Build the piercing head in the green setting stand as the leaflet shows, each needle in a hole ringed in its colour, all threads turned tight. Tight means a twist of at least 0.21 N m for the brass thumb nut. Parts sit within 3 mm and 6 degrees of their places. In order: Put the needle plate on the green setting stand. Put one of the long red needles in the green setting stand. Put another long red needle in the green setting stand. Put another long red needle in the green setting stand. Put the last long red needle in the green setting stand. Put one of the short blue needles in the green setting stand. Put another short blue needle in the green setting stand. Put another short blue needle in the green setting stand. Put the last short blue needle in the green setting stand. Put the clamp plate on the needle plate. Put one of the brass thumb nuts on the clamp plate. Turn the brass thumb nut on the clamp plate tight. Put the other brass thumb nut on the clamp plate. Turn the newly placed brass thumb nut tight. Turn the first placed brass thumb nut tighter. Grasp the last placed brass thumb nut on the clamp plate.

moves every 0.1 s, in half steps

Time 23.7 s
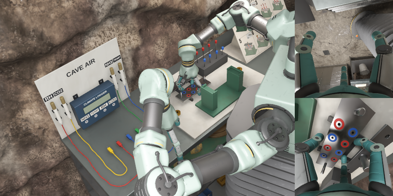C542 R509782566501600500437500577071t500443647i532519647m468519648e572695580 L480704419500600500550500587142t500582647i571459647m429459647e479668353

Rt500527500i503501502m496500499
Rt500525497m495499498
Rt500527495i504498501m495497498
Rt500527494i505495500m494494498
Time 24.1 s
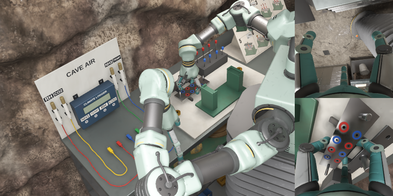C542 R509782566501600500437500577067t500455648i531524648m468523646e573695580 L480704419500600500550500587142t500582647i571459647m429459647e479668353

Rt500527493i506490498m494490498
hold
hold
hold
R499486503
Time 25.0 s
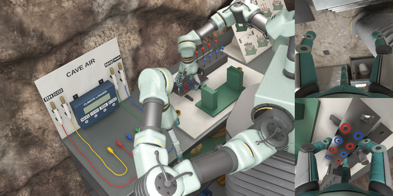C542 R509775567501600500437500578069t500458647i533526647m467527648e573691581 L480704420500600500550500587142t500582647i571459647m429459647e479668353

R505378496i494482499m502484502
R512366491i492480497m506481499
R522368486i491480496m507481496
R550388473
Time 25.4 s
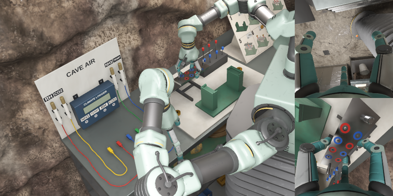C542 R511754565500600501437500577068t500457647i532525648m467525649e577680581 L480704419500600500550500587142t500582647i571459647m429459647e479668353

R577412461
R601444451
R612468445
R614486444
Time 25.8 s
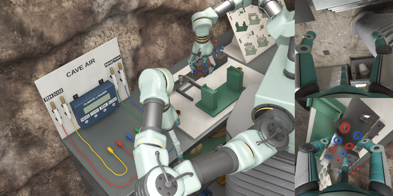C542 R528745557500600501437499577067t500457647i532525648m467525649e590674583 L480704419500600500550500587142t500582647i571459647m429459647e479668353

R608494446
R588506455 L502498499
R566516465
R539522479
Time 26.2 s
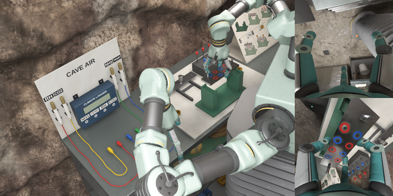C542 R543748550500600501437499578067t500456647i532525648m467524649e601676585 L480704420500600500550500587142t500582647i571459647m429459647e479668353

R519520489
R507512495
hold
hold
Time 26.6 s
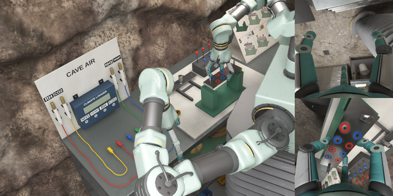C542 R544751549500600501437500577067t500456647i532524648m467524649e602678586 L480704420500600500550500587142t500582647i571459647m429459647e478668353

hold
hold
Re499514503
Re499530504
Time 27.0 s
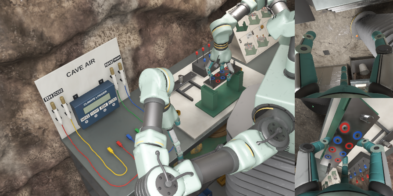C542 R544751549501600501437500578067t500456647i532524648m467524649e602679586 L480704420500600500550500587142t500582647i571459647m429459647e479668353

Re499542504
Re499544504
Re499550504
Re499550504
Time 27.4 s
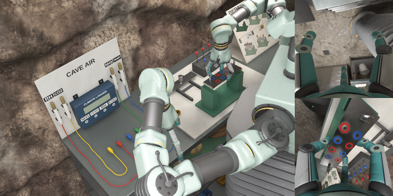C542 R544751549501600500437500577067t500456647i532524648m467524649e603687587 L480704420500600500550500587142t500582647i571459647m429459647e479668353

Re497546503
Re496544501 Le499500503
Re496542499
hold
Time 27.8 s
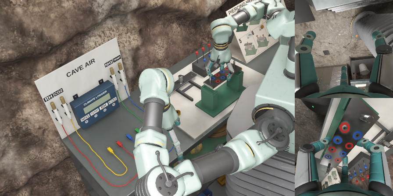C542 R544751549500600500437500578067t500456647i532524648m467524649e603695587 L480704420500600500550500587142t500582647i571459647m429459647e479668353

hold
hold
hold
R501498497503500501500
R501506497504500501500
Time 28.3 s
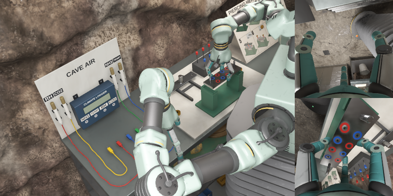C542 R544751549500600501437500578067t500456647i532524648m467524649e603697587 L480704420500600500550500587142t500582647i571459647m429459647e479668353

R501512496507500502500
R501514496
R501514497
R501512497
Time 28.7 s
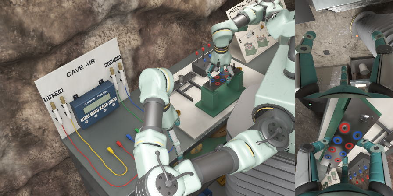C542 R544755549499600504437497577067t500456647i532524648m467524649e602698587 L480704420500600500550500587142t500582647i571459647m429459647e479668353

R502512499
R501508497
hold
hold
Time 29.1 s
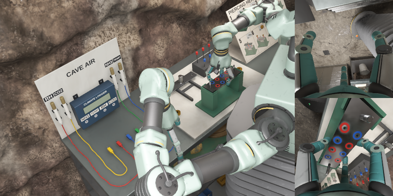C542 R544757549499600504437497577067t500456647i532524648m467524649e602699587 L480704420500600500550500587142t500582647i571459647m429459647e479668353

hold
R502496499t500483499i517510500m483510500
Rt500477498
Rt500474498
R504502499502500499500t500489499i517509498m484509498
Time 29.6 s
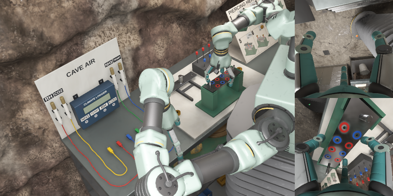C542 R544757549499600504437497577103t500436646i546532648m453532649e602699587 L480704420500600500550500587142t500582647i571459647m429459647e479668353

Rt500507500i510502498m491502498
Rt500513501i506499499m495499498
Rt500512501i501497500m500497499
Ri500497500m501497499
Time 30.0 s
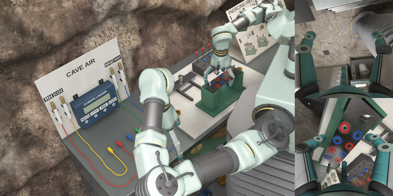C542 R544758549500600505437496577108t500444647i556534647m445533647e601699587 L480704420500600500550500587142t500582647i571459647m429459647e479668353

Rt500503500
hold
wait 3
R502484499498500501500t500497500i497498500m504498500
R502470499t500506500i490495500m511494500
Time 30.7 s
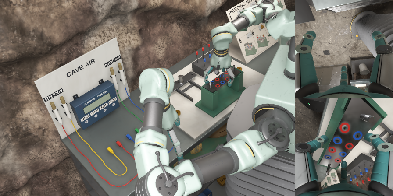C542 R544757549500600504437496577103t500447647i555532647m446531646e602699587 L480704420500600500550500587142t500582647i571459647m429459647e479668353

R502450499496502501500i490495500m511494500
R502438499496504499500i490494500m511494500
R500432506496518499500t500503500i490494500m510494500
R495434517496530499500t500503500i490494500m510494500
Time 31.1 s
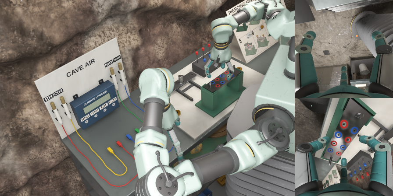C542 R544748549500600502439498579081t500453647i543525647m459524646e602695587 L480704420500600500550500587142t500582647i571459647m429459647e479668353

R487452534498542501500t500510500i490494500m510494500
R482470549498546501500t500512500i489494500m510494500
R479486561498548501500t500512500i489494500m510494500
R479494565498548501500t500512500i489494500m510494500
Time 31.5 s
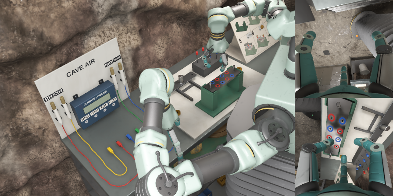C542 R541742556500600500462500593054t500465647i531518647m470517647e603692587 L480704420500600500550500587142t500582647i571459647m429459647e479668353

R477498566500548500500t500512500i489493500m510494500
R477500566500548500500t500512500i489493500m510494500
R476500564500548500500t500504499i494496498m505497499
R479500565500548500500t500512495i484491492m516491493
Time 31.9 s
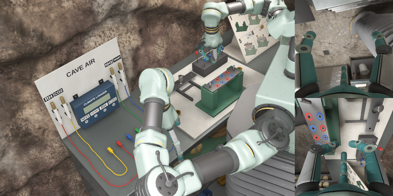C542 R536742568500600499491501600028t500478647i519511647m481511647e604693587 L480704420500600500550500587142t500582647i571459647m429459647e479668353

R476498564503548501500t500502499i497498499m502499499
R477498566503548501500t500510497i488493495m511493495e482508498
R476498564502548499500t500497503i505503504m495502504e476510498
R479498565500548500500t500502499i497498499m504498499
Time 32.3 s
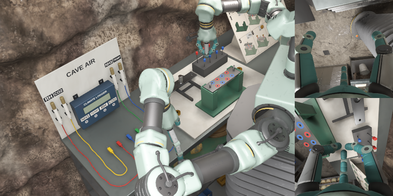C542 R532742580500600500520500598010t500485644i510506643m489506643e602694587 L480704420500600500550500587142t500582647i571459647m429459647e479668353

R476498564500548500500t500496503i507504504m494504504
R478498563501548502500t500498501
R478500563503548501500
R478498563503548501500
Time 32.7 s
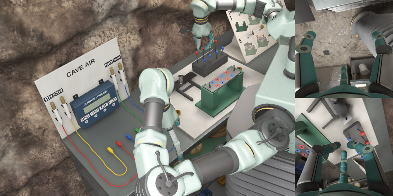C542 R528742591500600500547500588021t500481646i516509647m484509647e598694587 L480704420500600500550500587142t500582647i571459647m429459647e479668353

R478500563502546499500m499500500
R478506561500542500500
R479522554500530500500
R484536544
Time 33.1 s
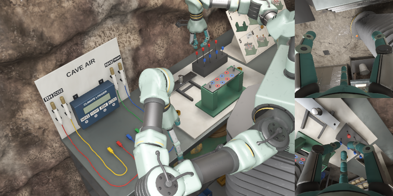C542 R524744602500600499568500573022t500481646i517509647m484509647e592695586 L480704420500600500550500587142t500582647i571459647m429459647e479668353

R492542526503506501500
R498538511
R501524502
hold
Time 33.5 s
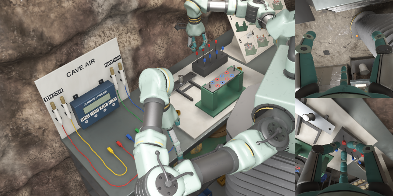C542 R522751606500600500570500571022t500481646i517509647m483509647e590698585 L480704420500600500550500587142t500582647i571459647m429459647e479668353

hold
hold
hold
hold
R504508499
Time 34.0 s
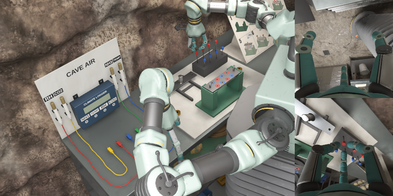C542 R522751606500600501570500571022t500481646i517509647m483509647e590698585 L480704420500600500550500587142t500582647i571459647m429459647e479668353

R506520498
R506530498
R504530499498500501500
R502520499
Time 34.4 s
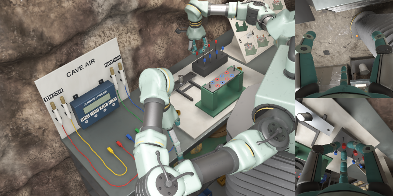C542 R523756606500600500570500571022t500481646i517509647m483509647e590701585 L480704420500600500550500587142t500582647i571459647m429459647e479668353

R502508499
hold
hold
R501498497t500504500i496498500m504498500
R501500497i495497500m505498500
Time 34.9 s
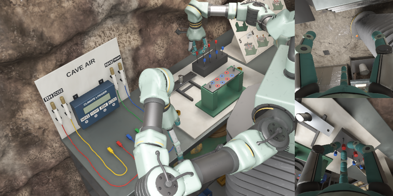C542 R523757606500600500570500571019t500483646i515509647m485509647e590701585 L480704420500600500550500587142t500582647i571459647m429459647e479668353

R502502499t500504500m505497500
R502502499t500504501i495497500m505497500
Rt500504501i495497500m505497500
R501496497t500505500i495497500m505497500
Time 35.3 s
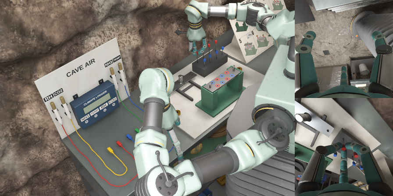C542 R523758606500600500570501571009t500487648i511506648m489506648e590702585 L480704420500600500550500587142t500582647i571459647m429459647e479668353

R501486497t500503498i496498498m504498498
R501472497t500508495i490494493m510494493
R501444497502496499500t500512493i484491489m516491489
R502416499502492499500t500513493i483490489m517491489
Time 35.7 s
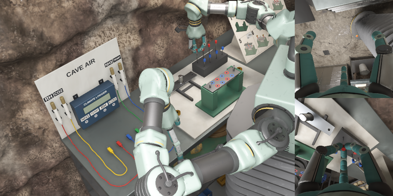C542 R523752606500600500569500572007t500488646i509505647m490505647e590700585 L480704420500600500550500587142t500582647i571459647m429459647e479668353

R503390497502478499500
R503376497500466500500i484491490
R508372487500456500500
R516378473499454498500
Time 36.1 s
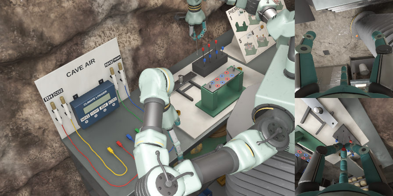C542 R523732605500600500553500585006t500488646i509505646m490505646e590687585 L480704420500600500550500587142t500582647i571459647m429459647e479668353

R533404443499452498500e525452499
R551432418499452498500
R563464398500452500500
R569484392500454500500
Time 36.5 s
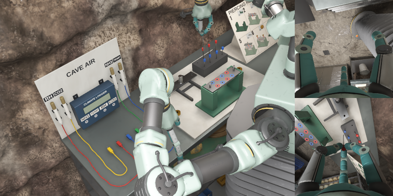C542 R531721592500600501527499596006t500488646i509505646m490505646e597681586 L480704420500600500550500587142t500582647i571459647m429459647e479668353

R571496389500454500500
R570498387497454499500
R569500386497452499500
R568500388497452499500
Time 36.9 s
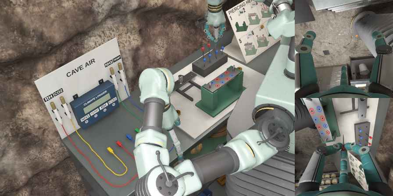C542 R543720572500600501499499600006t500488646i509505646m490505646e608682586 L480704420500600500550500587142t500582647i571459647m429459647e479668353

R564504396497454499500
R557508411497456499500
R540518439497466499500
R521524465497476499500
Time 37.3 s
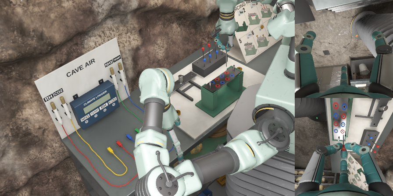C542 R552723558500600501474499597006t500488646i509505646m490505646e613683586 L480704419500600500550500587142t500582647i571459647m429459647e479668353

R508518487
hold
hold
hold
R501498497
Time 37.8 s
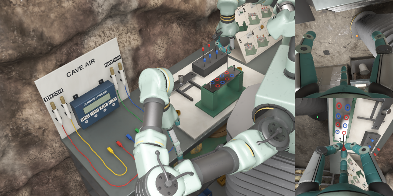C542 R552725558501600500471500596006t500488646i509505646m490505646e613684586 L480704420500600500550500587142t500582647i571459647m429459647e479668353

R501500497
R498510501
R496522501
R496528501
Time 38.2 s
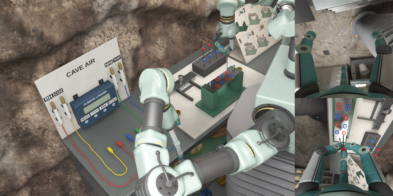C542 R552726558501600500471500596006t500488646i509505646m490505646e613685586 L480704420500600500550500587142t500582647i571459647m429459647e479668353

R500526500
R502516499
Ri485490490
hold
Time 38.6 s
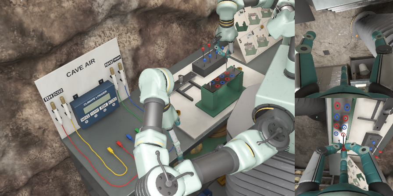C542 R551730558501600500471500596006t500488646i509505646m491505646e613687587 L480704420500600500550500587142t500582647i571459647m429459647e479668353

hold
R501510497
R501528497
R504556499
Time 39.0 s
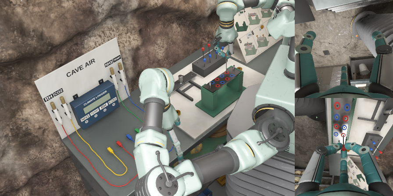C542 R551732558501600500471500596006t500488646i509505646m491505646e613687587 L480704420500600500550500587142t500582647i571459647m429459647e479668353

R506580500
R506592500
R506592500
R504572499
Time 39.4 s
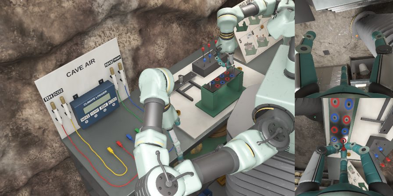C542 R552747558501600500471500596006t500488646i509505646m491505646e615694587 L480704420500600500550500587142t500582647i571459647m429459647e479668353

R504552499
R501526497
hold
hold
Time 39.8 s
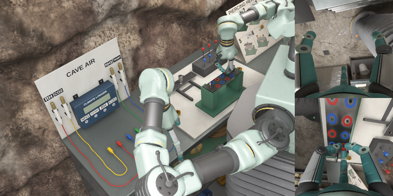C542 R552754558501600500471500596006t500488646i509505646m491505646e616697586 L480704420500600500550500587142t500582647i571459647m429459647e479668353

R502498499t500509496i489493493m513493493
R502496499t500503499i496497498m504498498
R502486499t500499500i501500500m499500500
R502472499t500498500i502501500m498501500
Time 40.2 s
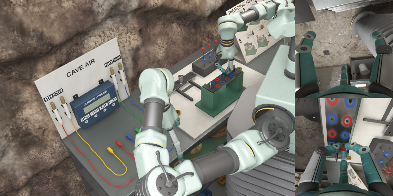C542 R552753558501600500471500596008t500487647i510506647m490506647e616697586 L480704420500600500550500587142t500582647i571459647m429459647e479668353

R499448504501506502500t500497500i502502500m497502500
R496432512501512502500t500496499i503502499m497502499
R489438534501526502500t500495500i505503500m495503500
R480458556500536500500t500497500
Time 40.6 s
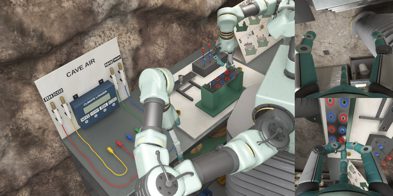C542 R551744560500600500478500597016t500483646i513508646m486508646e616693587 L480704420500600500550500587142t500582647i571459647m429459647e479668353

R473480573500542500500
R470492581500544500500
R470498583503546501500
R470498583503546501500
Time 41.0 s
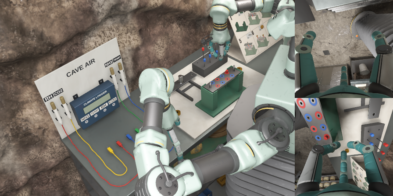C542 R546742574500600500504500600022t500481647i516509647m483509647e615692587 L480704420500600500550500587142t500582647i571459647m429459647e479668353

R472498582503546501500
R470498583500544500500
R470498581500544500500
R470498581500544500500
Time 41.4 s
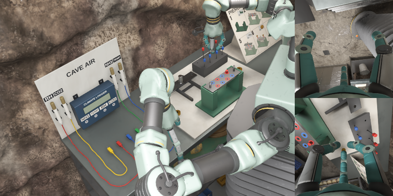C542 R541742589500600500531500595022t500481647i516509647m483509647e610692587 L480704420500600500550500587142t500582647i571459647m429459647e479668353

R470498581503546501500
R470498583503546501500
R470498581503546501500
R472502580503544501500
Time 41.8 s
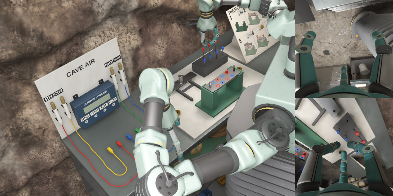C542 R535742603500600500556500583022t500481647i516509647m483509647e603692587 L480704420500600500550500587142t500582647i571459647m429459647e479668353

R477522566503544501500
R484544549500542500500
R491560527500532500500
R496560512501520502500
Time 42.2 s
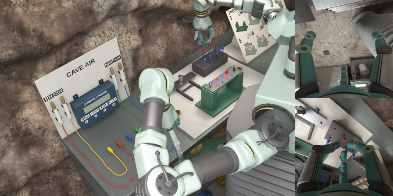C542 R531749613500600500575500566022t500481647i516509647m483509647e597695586 L480704420500600500550500587142t500582647i571459647m429459647e479668353

R501550502e495538498
R503538497
R503522497
hold
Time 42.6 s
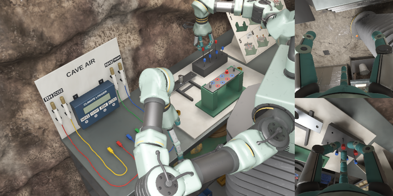C542 R531757614499600500577500563022t500481647i516509647m483509647e597700586 L480704420500600500550500587142t500582647i571459647m429459647e479668353

hold
hold
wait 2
R503498497t500505500i495497500m505497500
R503500497
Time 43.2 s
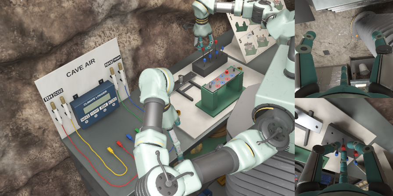C542 R531757614499600501577500564018t500483647i515508647m485508647e597701586 L480704420500600500550500587142t500582647i571459647m429459647e479668353

R502502495t500505500m505497500
R502504495t500505500i495497500m505497500
R503502497t500505500i495497500m505497500
R504498499t500501500i497498500m501500500
